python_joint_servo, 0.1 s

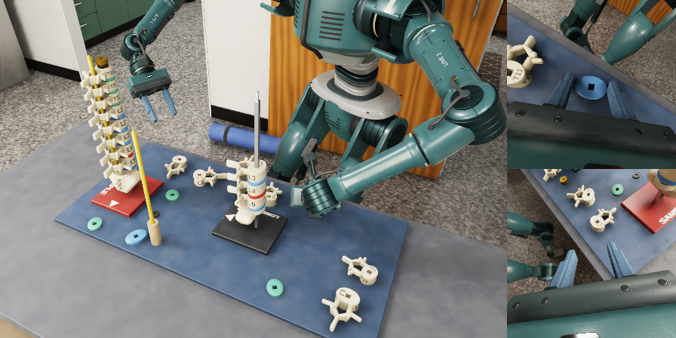R joints 80 58 -101 87 -45 54 -84, 480 -202 118, 0 72 -69, 100 1 0, 48. L joints 78 60 -118 95 -49 66 -119, 308 237 26, -48 -54 -69, -75 66 0, 53. Torso joints 385. Base. Camera 862 756 701, -46 -64 -61, -81 59 0
right.servo_j([1.397, 1.006, -1.763, 1.525, -0.793, 0.950, -1.458])
right.gripper.move(0.048)
left.servo_j([1.357, 1.045, -2.055, 1.658, -0.861, 1.146, -2.079])
left.gripper.move(0.053)
torso.move(0.385)
base.move(0.000, 0.000, 0.000)

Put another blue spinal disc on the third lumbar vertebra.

right.servo_j([1.397, 1.005, -1.763, 1.525, -0.793, 0.951, -1.457])
left.servo_j([1.356, 1.045, -2.057, 1.659, -0.865, 1.140, -2.077])
left.gripper.move(0.039)
